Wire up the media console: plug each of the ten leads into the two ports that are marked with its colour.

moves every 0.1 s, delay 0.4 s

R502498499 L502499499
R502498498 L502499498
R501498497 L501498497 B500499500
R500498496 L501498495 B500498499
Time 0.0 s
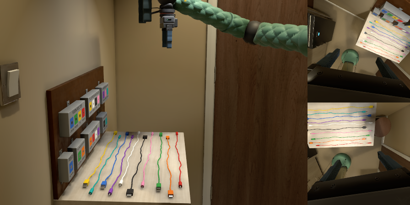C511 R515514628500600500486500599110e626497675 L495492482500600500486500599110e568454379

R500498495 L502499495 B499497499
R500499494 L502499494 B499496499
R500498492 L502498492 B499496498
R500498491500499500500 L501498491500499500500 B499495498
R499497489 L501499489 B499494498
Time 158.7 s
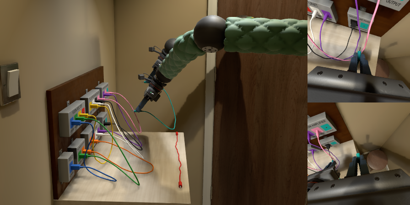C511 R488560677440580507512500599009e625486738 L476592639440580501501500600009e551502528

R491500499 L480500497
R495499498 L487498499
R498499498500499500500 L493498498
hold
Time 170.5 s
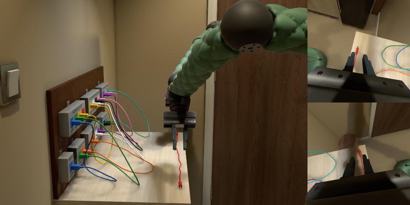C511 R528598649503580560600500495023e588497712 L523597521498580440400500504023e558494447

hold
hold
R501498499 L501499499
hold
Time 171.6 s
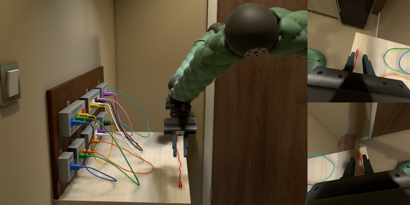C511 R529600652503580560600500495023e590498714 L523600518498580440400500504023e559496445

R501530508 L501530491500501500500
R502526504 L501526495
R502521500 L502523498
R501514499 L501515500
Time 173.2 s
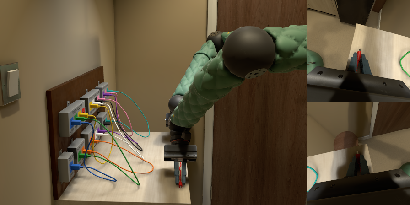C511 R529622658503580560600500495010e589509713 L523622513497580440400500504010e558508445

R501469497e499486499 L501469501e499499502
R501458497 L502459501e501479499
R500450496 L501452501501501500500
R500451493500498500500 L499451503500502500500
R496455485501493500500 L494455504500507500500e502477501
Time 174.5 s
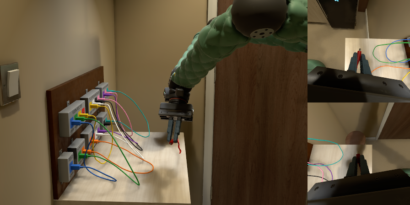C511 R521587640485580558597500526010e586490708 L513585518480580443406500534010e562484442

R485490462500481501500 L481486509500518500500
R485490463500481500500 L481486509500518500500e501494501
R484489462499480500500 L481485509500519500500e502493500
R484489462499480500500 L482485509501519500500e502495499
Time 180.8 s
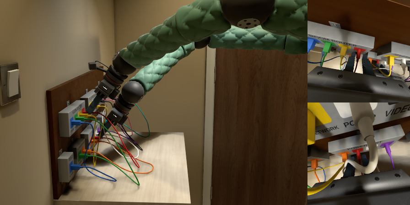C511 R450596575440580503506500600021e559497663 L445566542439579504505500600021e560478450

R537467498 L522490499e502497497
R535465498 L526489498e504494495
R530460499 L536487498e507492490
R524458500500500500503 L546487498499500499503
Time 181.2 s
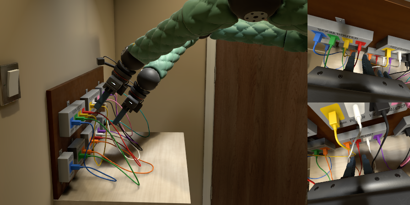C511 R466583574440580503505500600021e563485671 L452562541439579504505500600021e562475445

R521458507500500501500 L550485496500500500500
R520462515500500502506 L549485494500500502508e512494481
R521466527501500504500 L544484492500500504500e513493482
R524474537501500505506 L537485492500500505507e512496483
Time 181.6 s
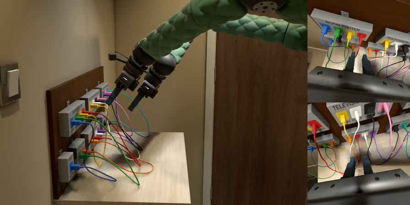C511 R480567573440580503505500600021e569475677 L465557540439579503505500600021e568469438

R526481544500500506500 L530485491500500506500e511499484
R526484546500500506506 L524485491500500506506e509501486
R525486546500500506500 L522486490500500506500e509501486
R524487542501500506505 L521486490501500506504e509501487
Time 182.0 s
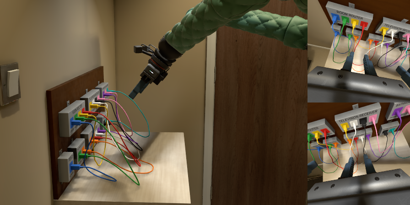C511 R487553579437577503505500600030e575468686 L483552538437577504506500600029e573466430

R521488536501501506500 L519488491501500506500e507502490
R518489531500501505500 L516490492500500505503
R515492525500500503500 L512492494500500504500
R512494520501500503503 L510493495500500503500
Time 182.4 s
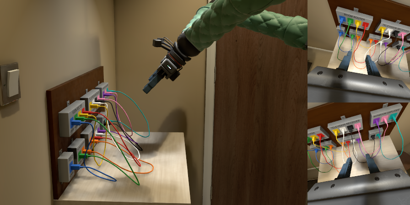C511 R498546599430571503505501600042e590467705 L494546534430571504506500600042e580464422

R508495513 L507495496
R504496507500500501500 L504497497500500501500
R503497502 L503498499
R502498500
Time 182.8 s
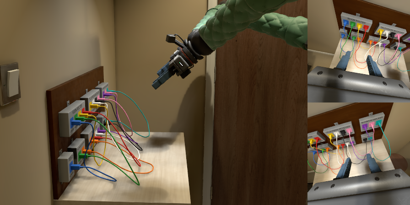C511 R506542613425566504505501600047e602469719 L501542531425566504506500600049e584464416

hold
hold
hold
hold
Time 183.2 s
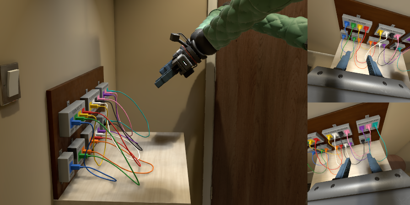C511 R508541617424564504505500600050e607470723 L503541530423564504506500600049e585464415

L501498499
R501499498 L501498498
hold
hold
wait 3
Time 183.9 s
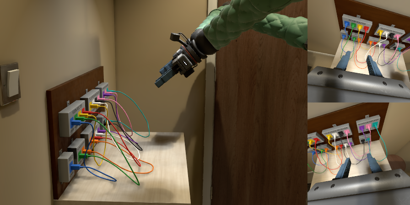C511 R508541617424564504505500600050e606470722 L503540529423564504506500600049e586464414

hold
hold
hold
hold
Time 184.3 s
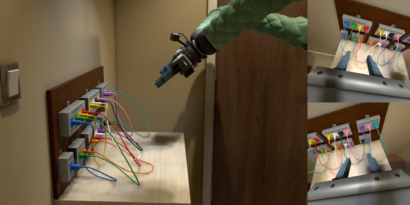C511 R508541617424564504505500600050e606470722 L503540529423564504506500600049e586464414

hold
hold
hold
hold
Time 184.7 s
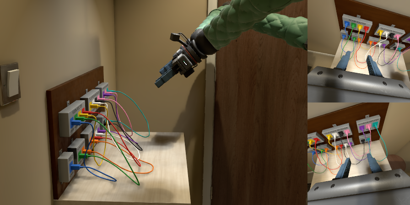C511 R508541617424564504505500600050e606470722 L503540529423564504506500600049e586464414

done
